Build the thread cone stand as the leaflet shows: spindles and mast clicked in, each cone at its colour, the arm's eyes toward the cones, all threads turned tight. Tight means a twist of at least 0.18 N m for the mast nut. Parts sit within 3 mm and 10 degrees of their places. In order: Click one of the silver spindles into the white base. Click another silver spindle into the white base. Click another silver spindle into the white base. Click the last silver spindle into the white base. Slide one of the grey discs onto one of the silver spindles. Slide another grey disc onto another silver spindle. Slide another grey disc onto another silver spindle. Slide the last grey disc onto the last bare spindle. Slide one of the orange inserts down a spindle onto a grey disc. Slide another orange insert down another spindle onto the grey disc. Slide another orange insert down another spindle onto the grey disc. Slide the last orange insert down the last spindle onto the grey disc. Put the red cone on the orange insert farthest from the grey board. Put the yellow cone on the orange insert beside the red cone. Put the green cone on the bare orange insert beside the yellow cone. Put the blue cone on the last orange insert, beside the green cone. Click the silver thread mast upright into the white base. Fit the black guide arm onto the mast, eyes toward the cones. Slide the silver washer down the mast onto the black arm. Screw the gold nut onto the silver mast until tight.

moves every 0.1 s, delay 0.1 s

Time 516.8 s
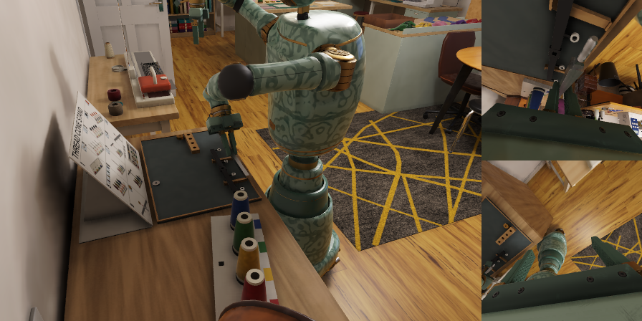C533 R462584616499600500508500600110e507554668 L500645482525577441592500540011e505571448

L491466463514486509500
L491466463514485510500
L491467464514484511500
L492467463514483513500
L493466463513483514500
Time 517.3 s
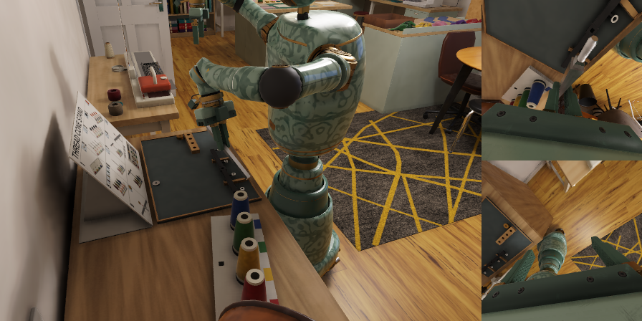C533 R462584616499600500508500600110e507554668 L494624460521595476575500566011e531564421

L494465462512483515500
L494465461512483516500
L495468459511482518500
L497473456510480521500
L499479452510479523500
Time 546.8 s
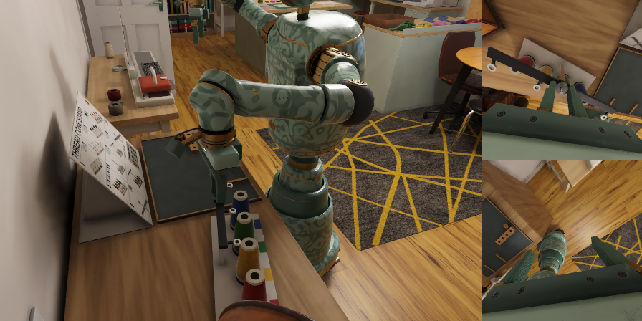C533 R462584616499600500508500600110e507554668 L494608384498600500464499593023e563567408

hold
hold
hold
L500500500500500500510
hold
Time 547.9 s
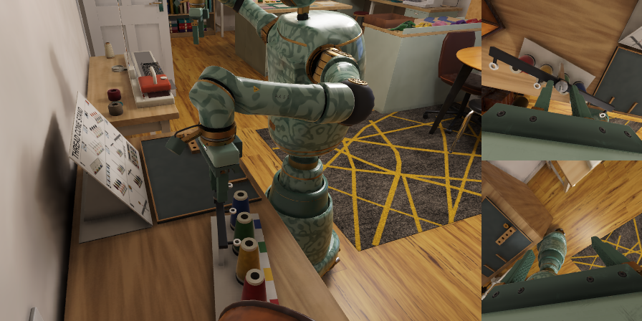C533 R462584616499600500508500600110e507554668 L494607384498600500464499593033e563566408

L489481536
L486493545
L484503549
L484507551
L484508551
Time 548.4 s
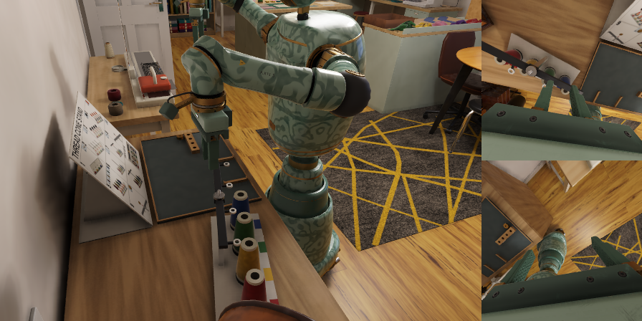C533 R463584616499600500508500600110e507554668 L489599404498600500464499593033e560562409

L484509551501501500500
L484511551
L485514550
L485517549
L485517548
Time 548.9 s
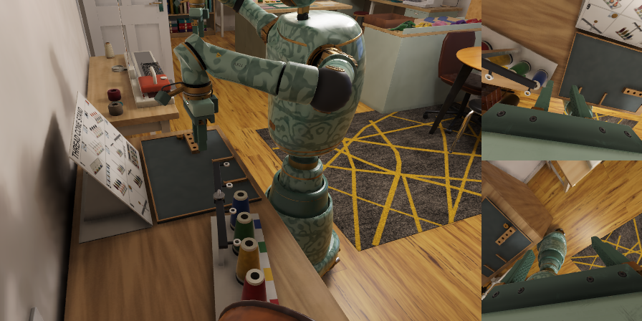C533 R462584616499600500508500600110e507554668 L480605431499600500465499594033e550561411

L484518549500501500500
L485518549
L485518549
L485518548501501501500
L485519548
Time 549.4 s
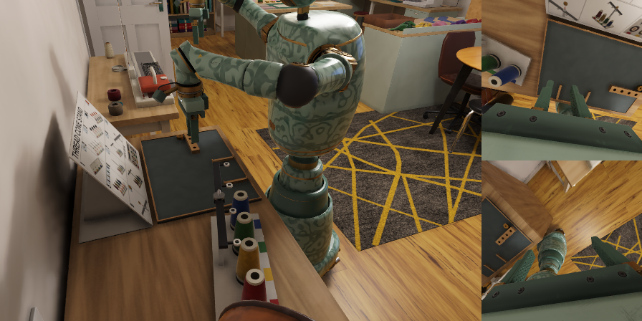C533 R462584616499600500508500600110e507554668 L472614458499600500465500594033e534561419

L485519548
L485519548
L484518548
L485519549
L485519549501501501500
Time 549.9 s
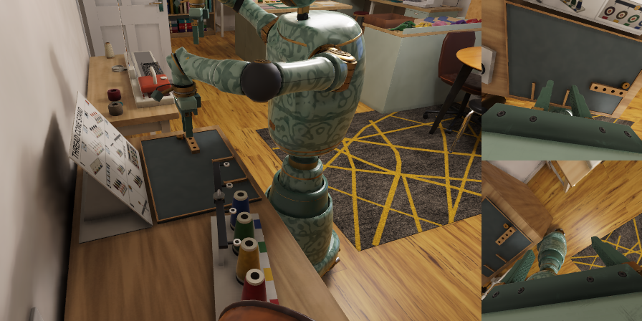C533 R462584616499600500508500600110e507554668 L464625484499600500466500594033e516564433

L485518548
L484518547
L484519549
L485519548500501500500
L485518548
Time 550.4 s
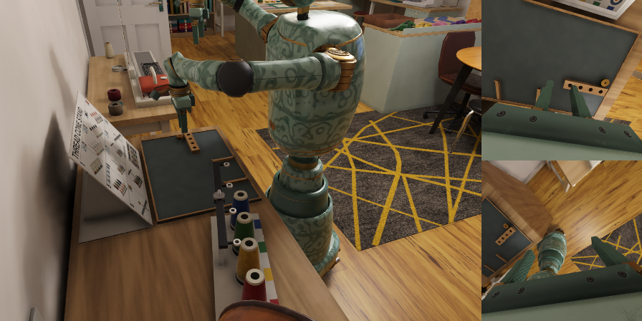C533 R462584616499600500508500600110e507554668 L456635510500600501467499594033e502570454

L485518548
L485518546
L487518541
L489518533
L492516523
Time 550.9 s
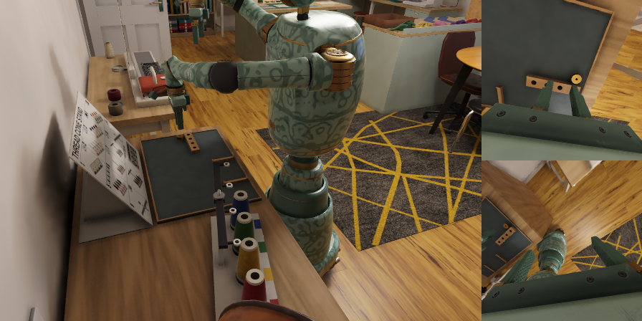C533 R462584616499600500508500600110e507554668 L449645535501600500467500595033e496579482

L495512515
hold
hold
L500500500
L500500500
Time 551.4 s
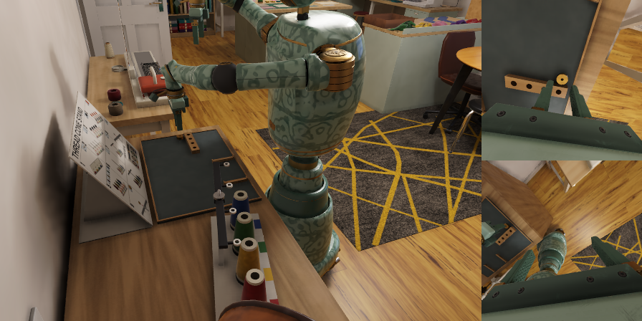C533 R462584616499600500508500600110e507554668 L446650542500600501467499595033e497583491

hold
hold
hold
L500508500
L500518500500501501500
L501522500
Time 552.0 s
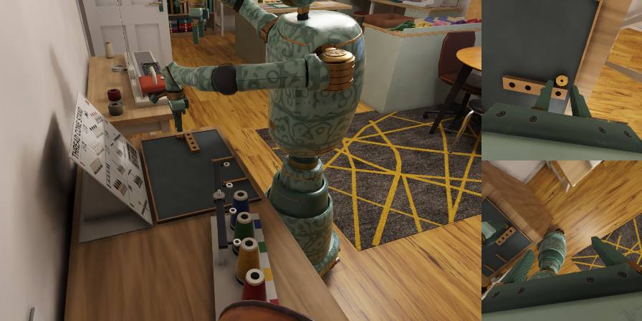C533 R463584616499600500508500600110e507554668 L446653543499600501468499595033e497584492

L501521500
L500517500
L500512501
L501506501
hold
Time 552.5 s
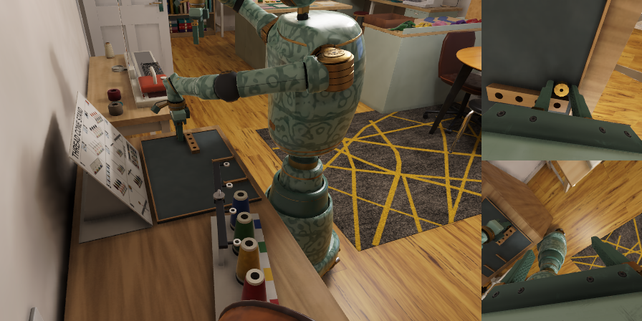C533 R462584616499600500508500600110e507554668 L446662543499600501468499595033e498590494

L500500499
hold
L500499500500500500467
L500499500
hold
hold
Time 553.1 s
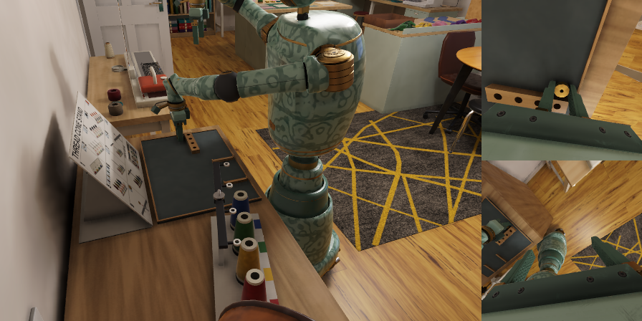C533 R462584616499600500508500600110e507554668 L446662543499600501468499595025e498591494

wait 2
L501487499
L502475495500499500500
L506469483500497500500
L510468470500495500500e497473457
L514472459501492499500e500472450
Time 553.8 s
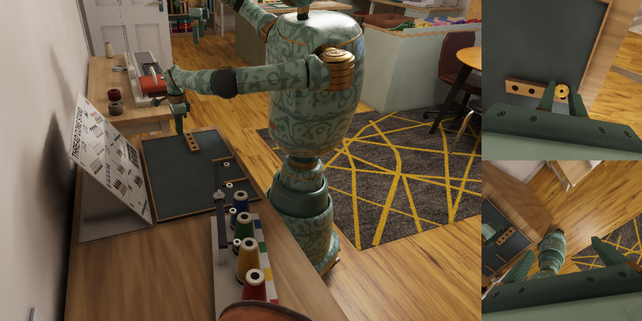C533 R462584616499600500508500600110e507554668 L447652538498600501466499594025e497585487

L516477454501489498500e506477448
L516479452500487499500
L516479451499487499500
L517480451500486499500
L517480452500486499500
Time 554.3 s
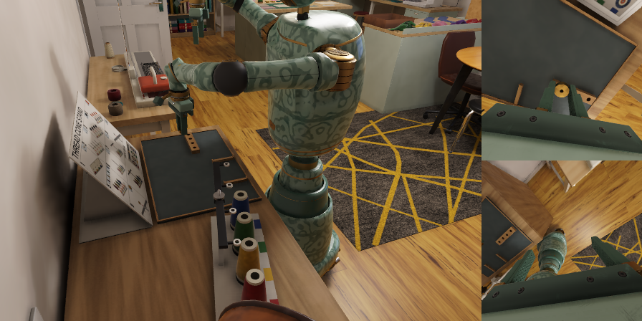C533 R462584616499600500508500600110e507554668 L455640513498600501446498584025e500572459

L517480452500485499500
L516480452500485498500
L516480451500485498500
L517479451500485499500
L517479451500484499500
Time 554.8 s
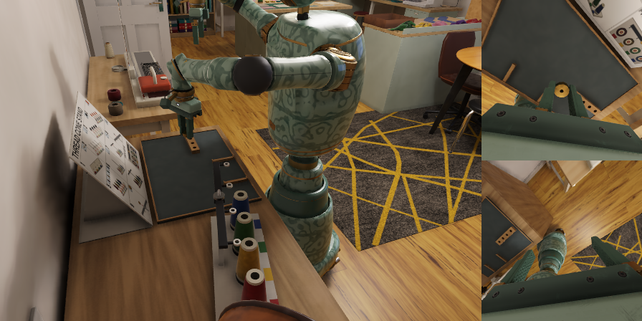C533 R462584616500600500508500600110e507554668 L464629486498600501425498566025e513562437

L516480451499484499500
L516480452499484499500
L516480452500484499500
L516480451500484500500
L516480450500484500500
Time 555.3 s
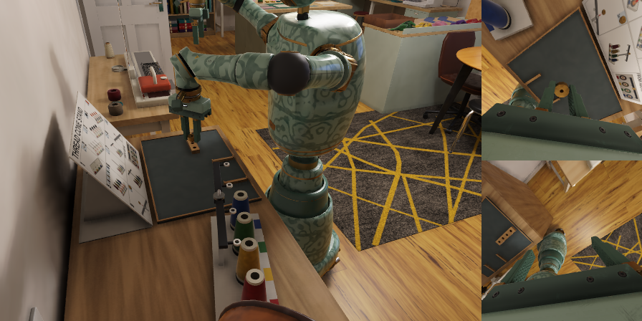C533 R462584616499600500508500600110e507554668 L472618460498600501409498542025e532556422

L517481451500484499500
L516480451499484499500
L516480451499484499500
L517480451500484499500
L517482450500485499500
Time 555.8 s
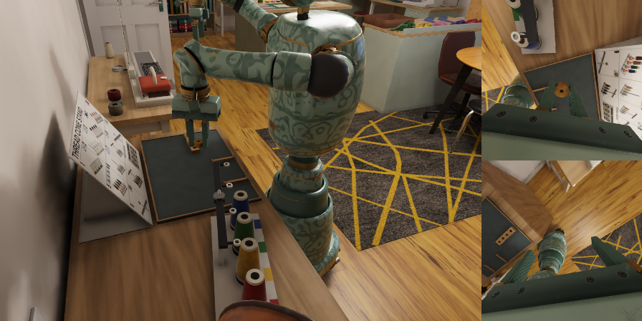C533 R462584616499600500508500600110e507554668 L480607434498600501401498513025e549554413

L516484450499485500500
L516487450499485500500
L517490448500486499500
L518491448500487499500
L517493449499487500500
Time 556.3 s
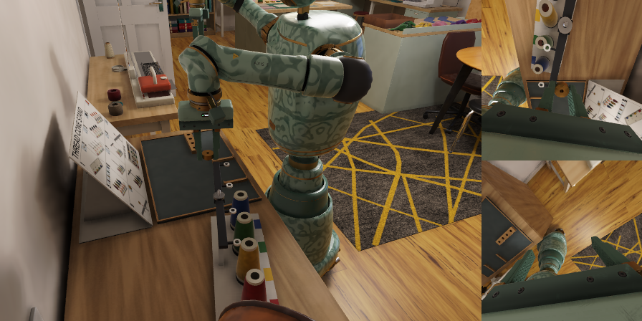C533 R463584616499600500508500600110e507554668 L487600409498600501401498489025e560555410

L516496453499490500500
L514499459499493500500
L510505471499496500500
L506509482
L503507492
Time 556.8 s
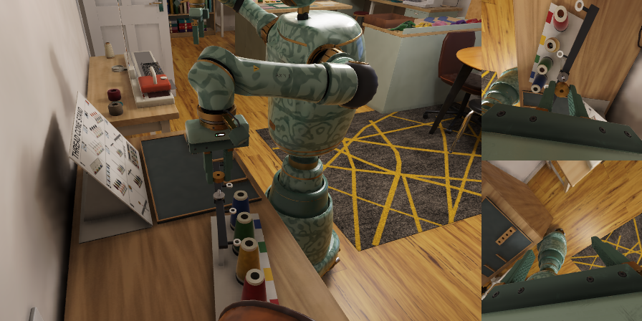C533 R463584616499600500508500600110e507554668 L495600385498600501404498473025e563558409

hold
L501500500
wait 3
L500499500
hold
hold
L499501500500500499500
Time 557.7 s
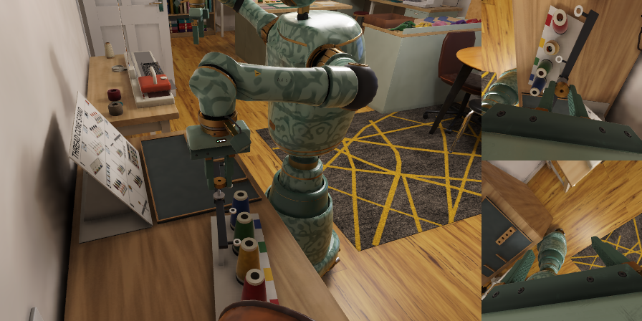C533 R462584616499600500508500600110e507554668 L495601384498600500404498473025e563559409

L498502501
hold
L500500500499500500500
hold
hold
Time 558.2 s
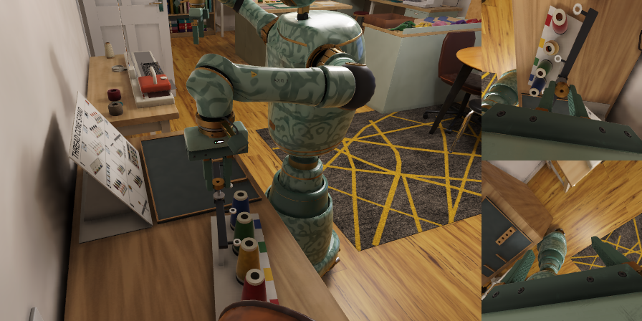C533 R462584616499600500508500600110e507554668 L494602384499600499404499473025e562558409

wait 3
L501500500
L501503500
L501505501
L501505501
L501504500
L501505500
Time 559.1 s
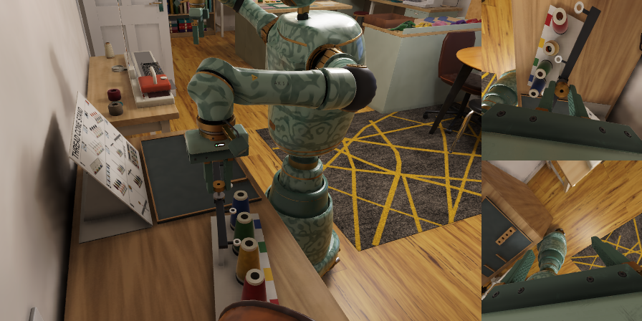C533 R462584616499600500508500600110e507554668 L494604384499600499404499473025e563559409

L500505500
L500505500
L500505500
L501499500
hold
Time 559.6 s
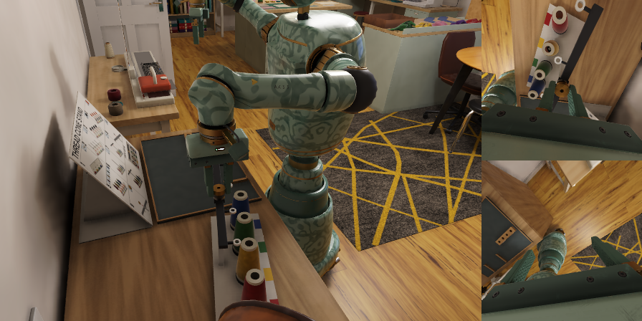C533 R463584616499600500508500600110e507554668 L494606384498600499404498473025e563560409

hold
hold
hold
hold
L500499501501523500500
L501499501501546501500
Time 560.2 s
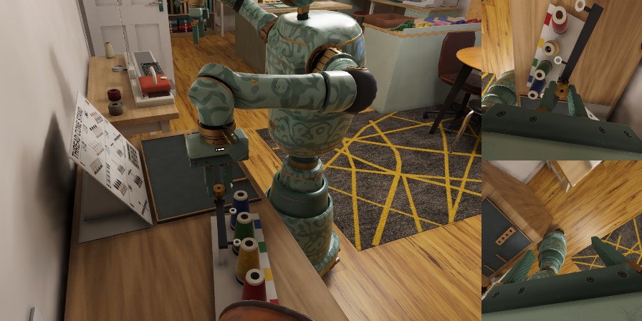C533 R462584616499600500508500600110e507554668 L494606384499600500404499473024e563560409

L501499501501553501500
L500499501501553500500
L500499501501554500500
L501499501501555500500
L501499501500554500500
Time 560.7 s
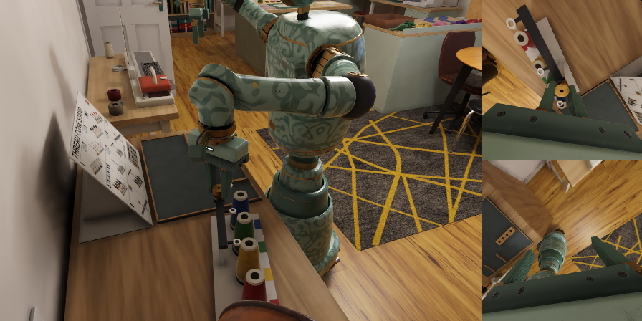C533 R462584616499600500508500600110e507554668 L494606384498600500416498554024e563563408

L501499501500554500500
L501499501501554500500e499502499
L501499501500554500500
L500499501500554501500
L501499501500554500500
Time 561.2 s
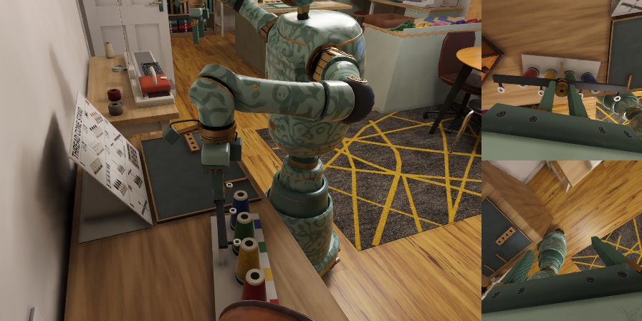C533 R462584616499600500508500600110e507554668 L495606384498600500514500599024e563566408

L501499501500555500500
L501499501500555500500
L501499501500554501500
L501499501500554501500e500500499
L501499501500554500500
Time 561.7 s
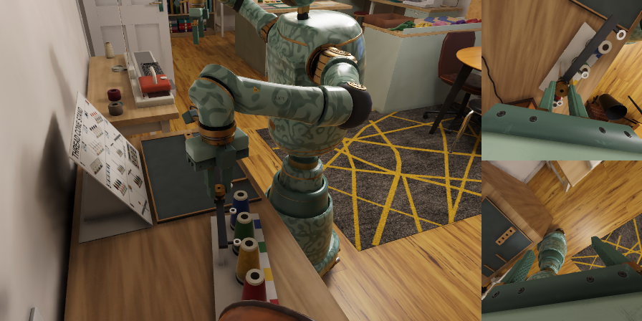C533 R462584616499600500508500600110e507554668 L495606384498600501592501539024e562569408

L501499501500554500500
L501499501500555501500
L501499501500555501500
L501498501500554501500
L501498501500554501500
